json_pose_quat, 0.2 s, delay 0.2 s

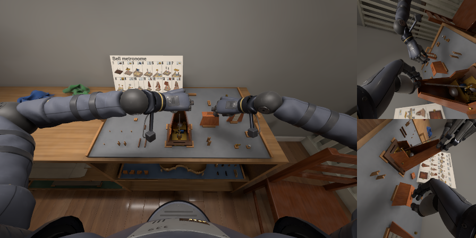R 530 -205 966, 48 -14 -86, 27 96 0, 12, tips 15 33 124, 24 60 125, 6 61 125, -10 40 66, -21 40 59. L 490 -21 1050, 62 -19 -76, 0 97 -25, 0, tips 14 -41 124, 24 -54 125, 6 -55 125, -10 -43 56, -22 -42 51. Base. Head 0 50. Camera 127 0 1411, 64 0 -77, 0 -100 0
{"right": {"position": [0.530, -0.205, 0.966], "rotation": [0.258, 0.133, 0.956, -0.037], "gripper": 0.012, "thumb": [0.015, 0.033, 0.124], "index": [0.024, 0.060, 0.125], "middle": [0.006, 0.061, 0.125], "ring": [-0.010, 0.040, 0.066], "little": [-0.021, 0.040, 0.059]}, "left": {"position": [0.490, -0.021, 1.050], "rotation": [0.327, -0.044, 0.937, -0.118], "gripper": 0.000, "thumb": [0.014, -0.041, 0.124], "index": [0.024, -0.054, 0.125], "middle": [0.006, -0.055, 0.125], "ring": [-0.010, -0.043, 0.056], "little": [-0.022, -0.042, 0.051]}, "base": [0.000, 0.000, 0.000], "head": [0.002, 0.873]}

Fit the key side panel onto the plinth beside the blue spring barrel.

{"right": {"position": [0.530, -0.205, 0.967], "thumb": [0.015, 0.034, 0.124], "middle": [0.006, 0.060, 0.125], "little": [-0.021, 0.040, 0.060]}, "left": {"position": [0.491, -0.021, 1.046], "rotation": [0.329, -0.042, 0.936, -0.118], "thumb": [0.022, -0.084, 0.097], "index": [0.019, -0.033, 0.114], "middle": [0.005, -0.034, 0.112], "ring": [-0.010, -0.043, 0.055], "little": [-0.021, -0.042, 0.051]}, "head": [0.004, 0.872]}
